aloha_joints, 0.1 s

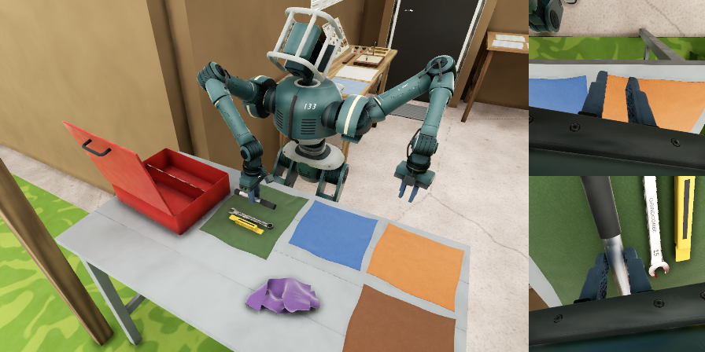R joints 124 4 -133 104 -56 49 162, 398 -16 61, 0 0 -100, 100 2 0, 23. L joints 43 141 -67 135 -69 59 -13, 160 472 112, 0 -1 -100, 16 99 -1, 25. Torso joints 359. Base. Camera 1110 515 833, -66 -45 -60, -55 84 -2
[0.750, 2.462, -1.162, 2.360, -1.210, 1.031, -0.232, 0.22, 2.170, 0.065, -2.325, 1.808, -0.980, 0.856, 2.827, 0.21, 0.359, 0.000, 0.000, 0.000]

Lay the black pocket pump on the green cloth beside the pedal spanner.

[0.750, 2.461, -1.163, 2.359, -1.209, 1.031, -0.233, 0.22, 2.082, 0.025, -2.302, 1.583, -0.945, 0.950, 2.706, 0.17, 0.359, 0.000, 0.000, 0.000]
